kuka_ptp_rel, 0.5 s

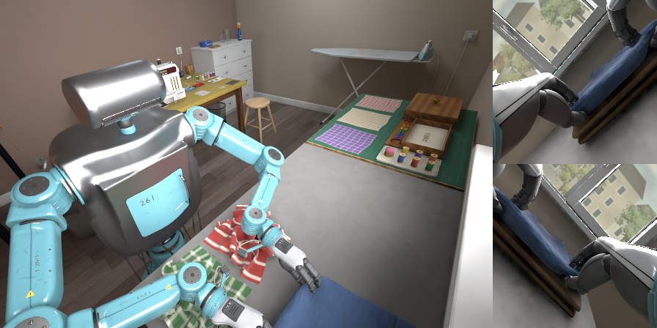R joints 80 29 -94 101 -10 -67 91, 651 -76 836, 61 1 -79, 78 14 60, 16, tips 15 30 125, 22 61 125, 4 61 126. L joints 66 31 -77 103 -16 -66 79, 649 101 836, 62 2 -79, -78 11 -61, 15, tips 16 -31 124, 21 -62 126, 4 -61 125. Torso joints 204. Base. Camera 766 -214 1461, -56 59 -58, 75 65 -7

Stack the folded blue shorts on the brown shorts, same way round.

R: PTP_REL {A1 0.13, A2 0.05, A3 0.13, A4 0.48, A5 0.24, A6 -0.38, A7 -0.25}
R: GRIP(24.6)
R: SET_thumb({thumb_x -0.2, thumb_y -3.7, thumb_z 0.4})
R: SET_index({index_x -1.1, index_y 5.3, index_z -0.4})
R: SET_middle({middle_x 0.2, middle_y 6.1, middle_z -0.1})
L: PTP_REL {A1 -0.01, A2 0.25, A3 0.14, A4 0.70, A5 0.18, A6 -0.41, A7 -0.26}
L: GRIP(28.1)
L: SET_thumb({thumb_x -1.8, thumb_y 7.8, thumb_z -0.2})
L: SET_index({index_x -0.1, index_y -6.4, index_z -0.3})
L: SET_middle({middle_x -0.1, middle_y -4.9, middle_z 0.2})
